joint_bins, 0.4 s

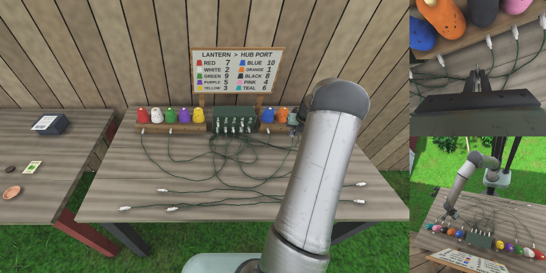R joints 22 44 -6 82 11 40 -19, 635 -282 90, 25 -6 -97, -26 -97 0, 11. Torso joints 491. Base. Head 0 46. Camera 13 150 704, 70 0 -72, 0 -100 0

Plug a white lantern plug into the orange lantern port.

133 154 145 95 122 137 94 0 128 128 128 128 128 128
